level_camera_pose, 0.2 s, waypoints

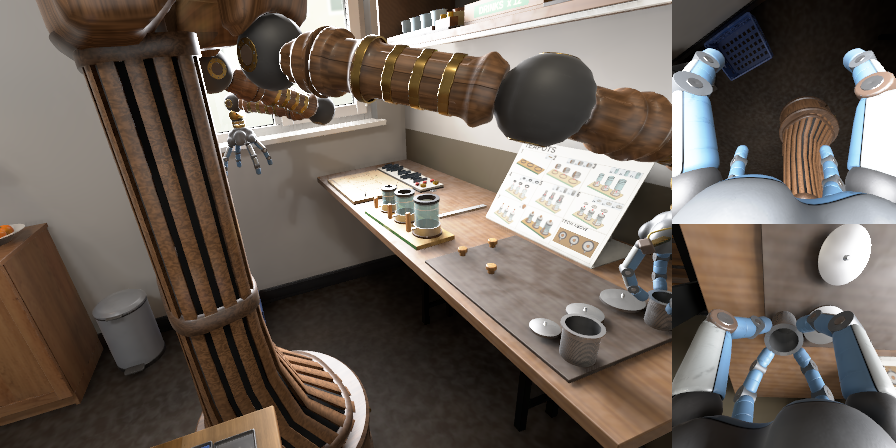R 610 490 603, 0 100 0, 41 0 91, 53, tips 0 -37 178, 37 0 178, -1 36 178, -36 0 178. L -444 359 1600, 0 100 0, 81 0 59, 195, tips 0 110 179, 110 0 179, 0 -110 179, -110 0 179. Base. Camera 570, -5 39 92, 99 12 0
R653623401500600500541500591053t500500500i500500500m500500500r500500500 L389590650500600500581500559195t500500500i500500500m500500500r500500500 B500500500

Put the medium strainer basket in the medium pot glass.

R652619401500600500541500591038t500505498i493500498m501493497r508500497
